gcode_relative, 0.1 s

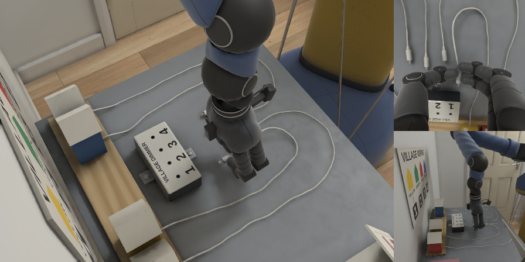R 711 -84 34, -8 6 -99, 49 87 1, 0, tips 0 -13 158, 15 6 160, -15 13 160. Camera 1107 56 813, -45 -25 -86, -47 88 -1

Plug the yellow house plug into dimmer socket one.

G91 G1 X1.8 Y-1.8 Z5.6 A1.7 B0.3 C-2.1 S0.4
